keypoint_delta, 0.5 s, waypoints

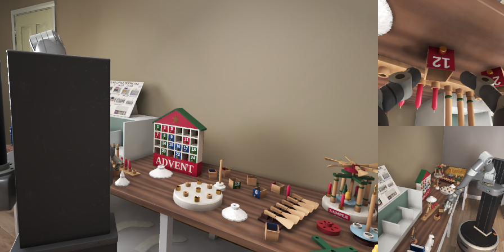R -407 456 1259, 8 82 57, -99 0 14, 55, tips 0 -41 175, 30 123 158, 0 38 178, -30 123 158. Base. Camera 517, 1 16 99, 100 -5 0

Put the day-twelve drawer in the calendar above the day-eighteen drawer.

R502520510495500502504501499t500501501i500501500m500500501r500501500 B500500500
